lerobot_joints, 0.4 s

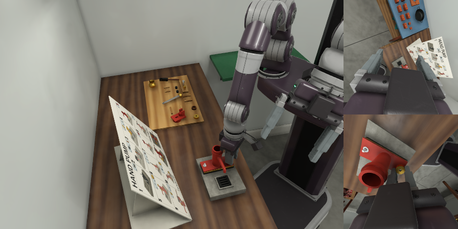R joints -17 26 36 94 0 24 93, 410 -80 65, 0 0 -100, -97 -25 0, 24. L joints -6 10 -5 103 0 41 36, 518 142 402, 51 -5 -86, 42 -86 30, 94. Torso joints 693. Base. Camera 909 292 815, -43 -62 -66, -78 63 -8
{"right_j1.pos": -17.4, "right_j2.pos": 25.7, "right_j3.pos": 36.4, "right_j4.pos": 94.3, "right_j5.pos": -0.2, "right_j6.pos": 23.7, "right_j7.pos": 92.9, "right_grip.pos": 25, "left_j1.pos": -5.9, "left_j2.pos": 10.5, "left_j3.pos": -5.5, "left_j4.pos": 103.3, "left_j5.pos": -0.1, "left_j6.pos": 41.0, "left_j7.pos": 35.8, "left_grip.pos": 100, "t1.pos": 693.4, "forward.pos": 0.0, "left.pos": 0.0, "turn_left.pos": 0.0}

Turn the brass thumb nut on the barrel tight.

{"right_j1.pos": -17.4, "right_j2.pos": 25.8, "right_j3.pos": 36.4, "right_j4.pos": 94.2, "right_j5.pos": -0.1, "right_j6.pos": 23.3, "right_j7.pos": 103.2, "right_grip.pos": 41, "left_j1.pos": -5.9, "left_j2.pos": 10.5, "left_j3.pos": -5.5, "left_j4.pos": 103.3, "left_j5.pos": -0.1, "left_j6.pos": 41.1, "left_j7.pos": 35.7, "left_grip.pos": 100, "t1.pos": 693.4, "forward.pos": 0.1, "left.pos": 0.0, "turn_left.pos": 0.0}
